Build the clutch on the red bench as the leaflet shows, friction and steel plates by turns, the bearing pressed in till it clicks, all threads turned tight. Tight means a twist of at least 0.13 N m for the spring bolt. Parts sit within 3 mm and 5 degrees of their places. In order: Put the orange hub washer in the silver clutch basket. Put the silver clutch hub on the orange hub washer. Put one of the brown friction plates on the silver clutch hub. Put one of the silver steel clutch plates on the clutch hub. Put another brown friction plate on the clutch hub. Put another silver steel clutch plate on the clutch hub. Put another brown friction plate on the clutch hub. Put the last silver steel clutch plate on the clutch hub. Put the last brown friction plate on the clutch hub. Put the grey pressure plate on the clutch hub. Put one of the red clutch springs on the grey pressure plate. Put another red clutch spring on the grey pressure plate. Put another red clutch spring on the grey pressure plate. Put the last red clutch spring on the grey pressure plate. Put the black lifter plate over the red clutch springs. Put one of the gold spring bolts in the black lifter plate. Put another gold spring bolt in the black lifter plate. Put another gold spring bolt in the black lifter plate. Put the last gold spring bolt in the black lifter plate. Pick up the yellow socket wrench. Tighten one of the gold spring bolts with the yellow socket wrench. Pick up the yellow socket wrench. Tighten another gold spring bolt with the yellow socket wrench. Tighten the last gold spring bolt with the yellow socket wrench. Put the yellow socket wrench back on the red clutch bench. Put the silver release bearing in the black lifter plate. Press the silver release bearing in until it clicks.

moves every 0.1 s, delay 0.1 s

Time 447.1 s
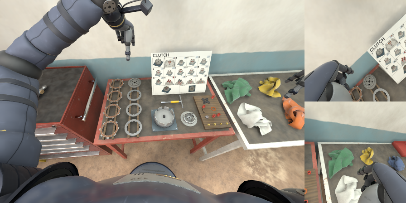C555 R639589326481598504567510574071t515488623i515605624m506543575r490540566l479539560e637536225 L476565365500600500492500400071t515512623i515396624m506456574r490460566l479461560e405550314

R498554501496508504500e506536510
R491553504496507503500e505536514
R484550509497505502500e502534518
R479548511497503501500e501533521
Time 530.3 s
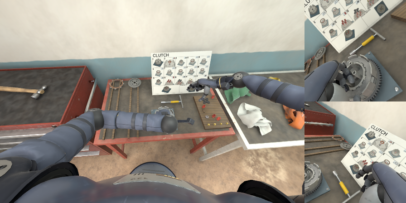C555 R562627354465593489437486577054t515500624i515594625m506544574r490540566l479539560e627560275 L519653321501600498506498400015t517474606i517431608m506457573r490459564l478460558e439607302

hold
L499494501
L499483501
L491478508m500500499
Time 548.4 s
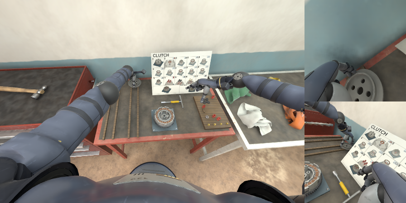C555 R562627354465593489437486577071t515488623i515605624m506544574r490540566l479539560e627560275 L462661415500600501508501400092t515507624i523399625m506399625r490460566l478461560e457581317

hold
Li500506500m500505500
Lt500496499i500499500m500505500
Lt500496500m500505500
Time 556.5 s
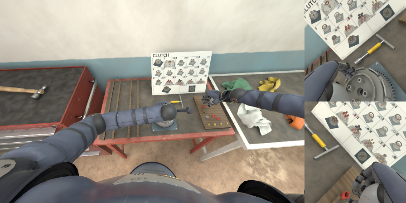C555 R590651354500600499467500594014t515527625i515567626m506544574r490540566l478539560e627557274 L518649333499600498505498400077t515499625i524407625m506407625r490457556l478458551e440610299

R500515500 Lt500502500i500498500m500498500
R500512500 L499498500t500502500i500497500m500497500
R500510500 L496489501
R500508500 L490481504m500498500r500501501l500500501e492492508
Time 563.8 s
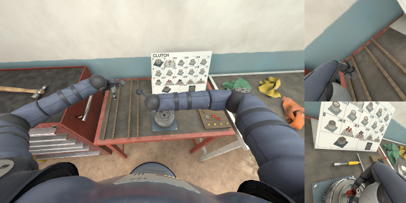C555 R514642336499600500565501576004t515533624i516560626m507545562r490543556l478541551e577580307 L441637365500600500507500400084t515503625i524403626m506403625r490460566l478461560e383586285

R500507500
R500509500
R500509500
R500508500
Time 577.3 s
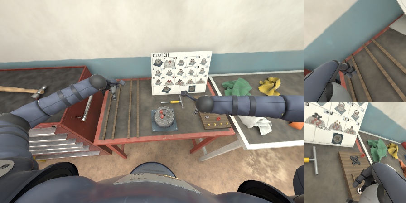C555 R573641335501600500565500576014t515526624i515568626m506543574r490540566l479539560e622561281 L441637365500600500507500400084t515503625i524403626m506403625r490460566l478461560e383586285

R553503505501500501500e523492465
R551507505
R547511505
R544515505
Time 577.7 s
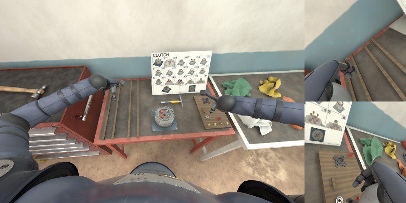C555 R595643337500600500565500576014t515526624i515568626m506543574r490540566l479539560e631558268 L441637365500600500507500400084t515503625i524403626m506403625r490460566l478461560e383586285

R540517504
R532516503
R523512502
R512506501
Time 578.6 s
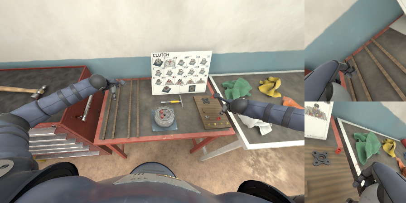C555 R610650339500600500565500576014t515526624i515568626m506543574r490540566l479539560e633559263 L441637365500600500507500400084t515503625i524403626m506403625r490460566l478461560e383586285

R494499485500501500500
R494501481
R494500484
R497500491
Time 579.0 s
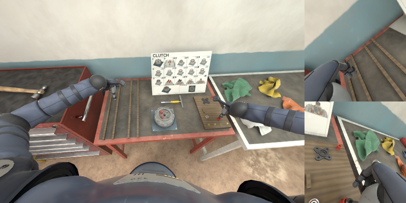C555 R608651333500600500566499575014t515526624i515568626m506543574r490540566l479539560e634559260 L441637365500600500507500400084t515503625i524403626m506403625r490460566l478461560e383586285

hold
R500500500
hold
R500501500
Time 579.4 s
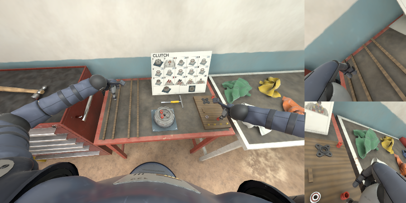C555 R607651331500600500566500576014t515526624i515568626m506543574r490540566l479539560e634559259 L441637365500600500507500400084t515503625i524403626m506403625r490460566l478461560e383586285

R500507500
R500513500499500500500
R500514500
R500512500
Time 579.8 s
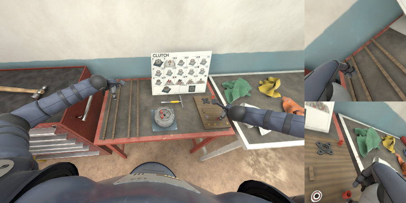C555 R607655331500600499566500576014t515526624i515568626m506543574r490540566l479539560e633561261 L441637365500600500507500400084t515503625i524403626m506403625r490460566l478461560e383586285

R500510499
R500509499
hold
hold
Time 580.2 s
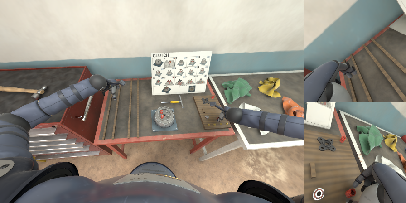C555 R607659331500600499566500576014t515526624i515568626m506543574r490540566l479539560e633563262 L441637365500600500507500400084t515503625i524403626m506403625r490460566l478461560e383586285

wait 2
R500500500t500503500i500495500
Rt500504500i500494500
Ri501494500
Rt500504500i501494500
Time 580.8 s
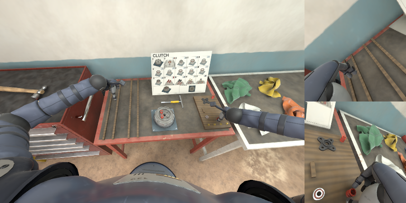C555 R607659331500600499566500575009t515529624i515563626m506543574r490540566l479539560e633563262 L441637365500600500507500400084t515503625i524403626m506403625r490460566l478461560e383586285

Ri501494500
Rt499503500i500494500
Rt500502499i500496498m500500499
Rt501507498i501493497m500500498r500500498l500501498
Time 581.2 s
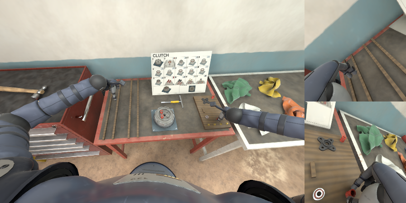C555 R607659331500600500566500576006t515530625i516559626m506543574r490540566l479539560e633563262 L441637365500600500507500400084t515503625i524403626m506403625r490460566l478461560e383586285

Rt501512496i502489495m500500497r500500497l501500497
Ri502490497m500500497r500500497l501500497
Rm500500497r500500497l501500497
Rt501511497m500500497r500500497
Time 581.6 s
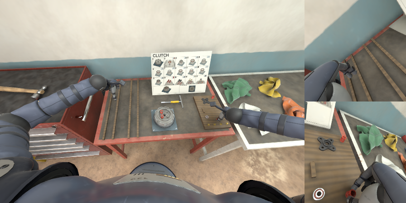C555 R607659331500600499566500576004t515532624i516558625m506544571r490540563l479539557e633563262 L441637365500600500507500400084t515503625i524403626m506403625r490460566l478461560e383586285

Ri501489496m500500497r500500497l500500498
Rm500500497r500500497l500500498
hold
R500499500m500500497r500501497l500501498
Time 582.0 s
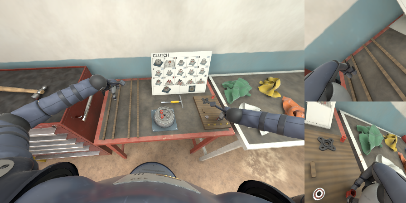C555 R607659331500600499566500576004t515532624i516558625m506544568r491540560l479539554e633563262 L441637365500600500507500400084t515503625i524403626m506403625r490460566l478461560e383586285

R500493500
R500487500m500500497l500501498
R498484500r499501499
R495483500
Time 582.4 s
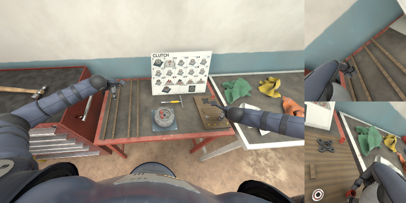C555 R607656331500600499566500576004t515532624i516558625m506544564r491541557l479540552e634561260 L441637365500600500507500400084t515503625i524403626m506403625r490460566l478461560e383586285

R486479500m500501498r499501499l500501499e501491501
R475476499
R464472500
R457472499
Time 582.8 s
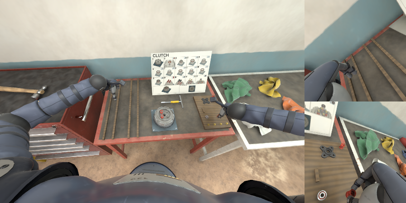C555 R600646331500600500566500575005t515532624i516558625m507545562r490542556l478542551e633558263 L441637365500600500507500400084t515503625i524403626m506403625r490460566l478461560e383586285

R452478499e488498528
R449486499e483502535
R447494500e477504541
R446499499
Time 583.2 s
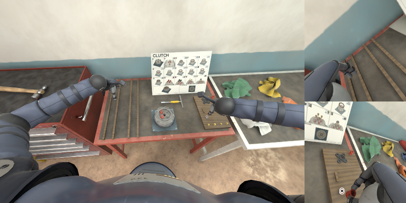C555 R579638330500600500566500575005t515532624i516558625m507545562r490542556l478542551e626559277 L441637365500600500507500400084t515503625i524403626m506403625r490460566l478461560e383586285

R445500499
R445501499e464513540
R446501499e460512538
R446501499e457512535
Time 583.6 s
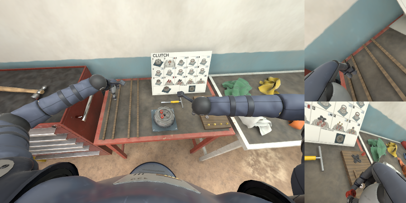C555 R556638330500600500566500576005t515532624i516558625m507545562r490542556l478542551e611564294 L441637365500600500507500400084t515503625i524403626m506403625r490460566l478461560e383586285

R447501499e457513530
R450501499e457513525
R458502499e463510519
R467503499e470509513
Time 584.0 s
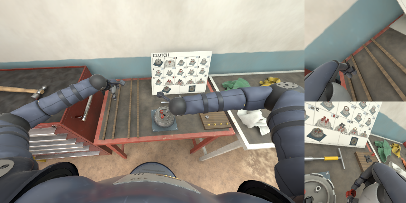C555 R534638329500600499566500575005t515532624i516558625m507545562r490542556l478542551e592569305 L441637365500600500507500400084t515503625i524403626m506403625r490460566l478461560e383586285

R475504499e476507509
R480504499
R488503499
hold
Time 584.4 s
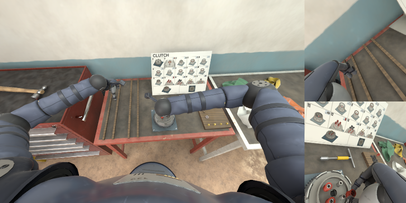C555 R523640329500600499566500576005t515532624i516558625m507545562r490542556l478542551e584572308 L441637365500600500507500400084t515503625i524403626m506403625r490460566l478461560e383586285

hold
hold
hold
R501502501501500502500
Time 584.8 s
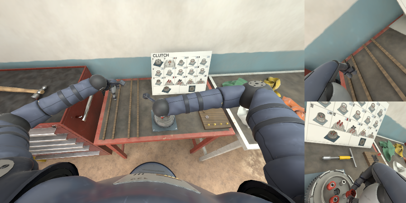C555 R523640329500600499566500575005t515532624i516558625m507545562r490542556l478542551e584572308 L441637365500600500507500400084t515503625i524403626m506403625r490460566l478461560e383586285

R501505501502500503500
R502506501
R501506500501500501500
R500508500
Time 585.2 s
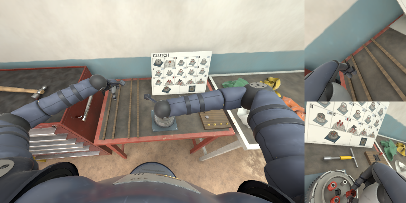C555 R523642330497600501566501575005t515532624i516558625m507545562r490542556l478542551e585574307 L441637365500600500507500400084t515503625i524403626m506403625r490460566l478461560e383586285

R500509500
R500509500
R500509500
hold
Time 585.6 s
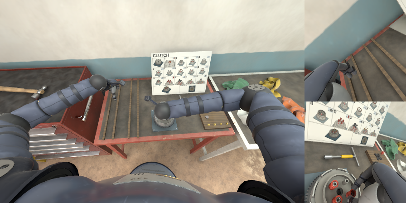C555 R523646329497600501566501575005t515532624i516558625m507545562r490542556l478542551e585576306 L441637365500600500507500400084t515503625i524403626m506403625r490460566l478461560e383586285

hold
R500500500
hold
Rt501508498i501492498r500501500
Rt500503499i500497499
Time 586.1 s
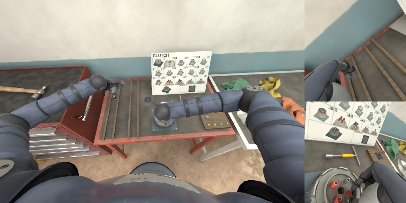C555 R523647329497600502566501575005t515531624i516558626m507545562r490542556l478542551e585576306 L441637365500600500507500400084t515503625i524403626m506403625r490460566l478461560e383586285

Rt500499500i500501500r500499500
Rt500498500i500502500r500499500
Rt500497500i500503500
Rt500496500i499504500
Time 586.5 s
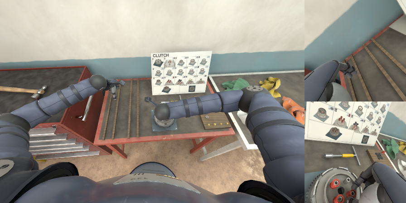C555 R523647329497600502566501575009t515529624i516560626m507545562r490541556l478542551e585576306 L441637365500600500507500400084t515503625i524403626m506403625r490460566l478461560e383586285

Rt500496500i499506500m500499505r500500503l500499503
Rt500499500m500499504r500499503
Ri500503500m500499507r500499507l501498506
Rm500500503l501499503
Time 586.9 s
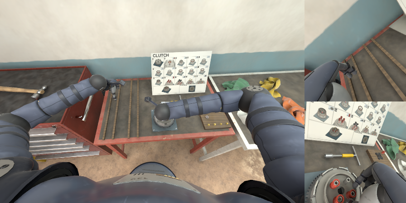C555 R523647329497600502566501575014t515526624i515567626m507543568r490540562l478540556e585576306 L441637365500600500507500400084t515503625i524403626m506403625r490460566l478461560e383586285

Ri500501500m500500502
Rm500500502r500500502l500500502
R501498500r500500502
R505489503m500500502r500500502
R512480506m500500502l500500502e513483500
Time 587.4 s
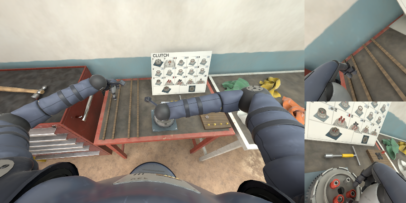C555 R524646329497600501566501575014t515527624i515568626m507543570r490540565l478539558e586575306 L441637365500600500507500400084t515503625i524403626m506403625r490460566l478461560e383586285

R527483514m500500502
R542493521m500500502
R550499525499500499500m499500502l501500500
R552500526e535484482
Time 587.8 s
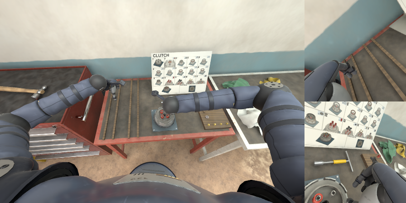C555 R537641337497600501566501575014t515527624i515568626m507543573r490540566l478539560e599568301 L441637365500600500507500400084t515503625i524403626m506403625r490460566l478461560e383586285

R551500526
R550499526
R550500526
R551500526500499499500e522489482
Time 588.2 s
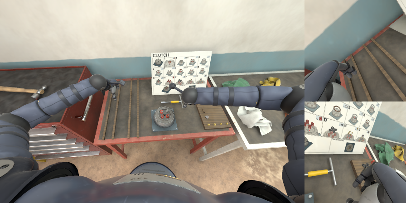C555 R559641348498600501566501575014t515527624i515568626m506543574r490540566l479539559e612563293 L441637365500600500507500400084t515503625i524403626m506403625r490460566l478461560e383586285

R551500526e517490485
R551500526500500499500e514494486
R551501526e511495489
R550503525
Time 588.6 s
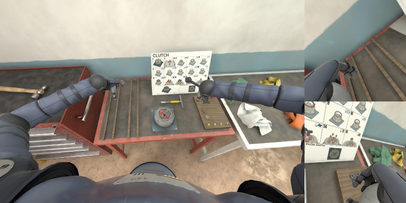C555 R580641359499600500565501576014t515527624i515568626m506543574r490540566l479539559e618560287 L441637365500600500507500400084t515503625i524403626m506403625r490460566l478461560e383586285

R547506524
R544510522
R541515521500500499500
R537518519
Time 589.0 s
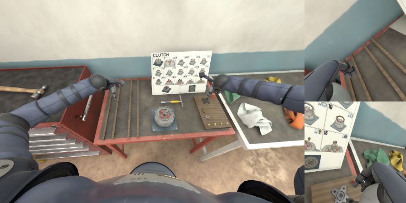C555 R600644369499600500565501576014t515527624i515568626m506543574r490540566l479539559e619561286 L441637365500600500507500400084t515503625i524403626m506403625r490460566l478461560e383586285

R529517515e493508506
R521513511
R510507506
hold
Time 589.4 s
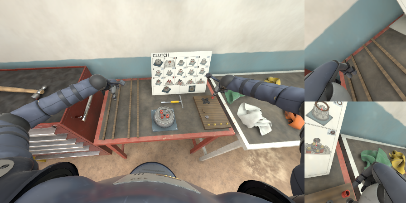C555 R612651375500600499565501576014t515527624i515568626m506543574r490540566l479539559e616565288 L441637365500600500507500400084t515503625i524403626m506403625r490460566l478461560e383586285

R500500500
hold
R500501500
R500507500
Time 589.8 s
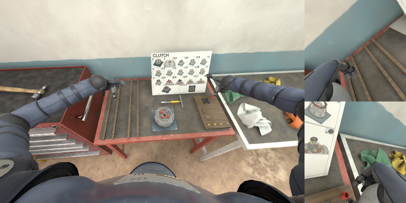C555 R612651376500600500565500576014t515527624i515568626m506543574r490540566l479539559e616565288 L441637365500600500507500400084t515503625i524403626m506403625r490460566l478461560e383586285

R500513500
R500514500
R500512500
R500510500
